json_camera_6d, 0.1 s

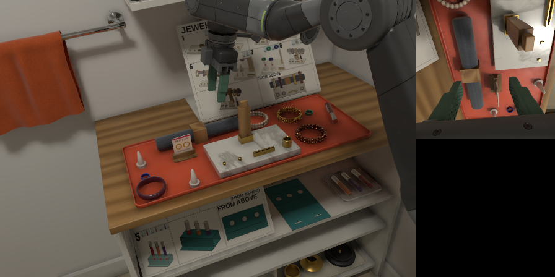R 22 -121 901, -8 86 51, 31 51 -80, 62. Base. Camera 569, -11 -82 -56
{"arm": {"position": [0.022, -0.121, 0.901], "rotation": [0.946, -0.098, 0.309, 0.315, 0.505, -0.803], "gripper": 0.062}, "base": [0.000, 0.000, 0.000]}

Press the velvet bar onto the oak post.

{"arm": {"position": [-0.007, -0.096, 0.936], "rotation": [0.946, -0.094, 0.311, 0.314, 0.508, -0.802], "gripper": 0.062}, "base": [0.000, 0.000, 0.000]}
